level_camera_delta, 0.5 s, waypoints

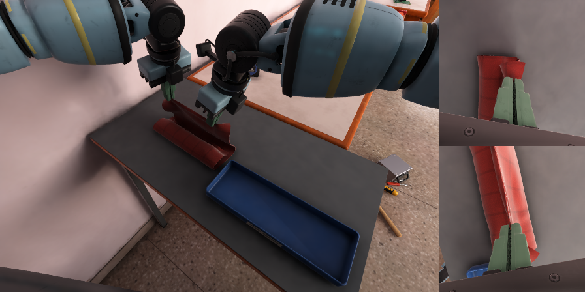R -17 331 360, -26 95 19, 62 1 78, 2. L -136 329 457, -14 97 19, 75 -2 66, 2. Base. Head 8 50. Camera 443, 0 77 64, 100 0 0

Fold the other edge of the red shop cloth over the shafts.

R451536432498500499499 L446536433492479497499
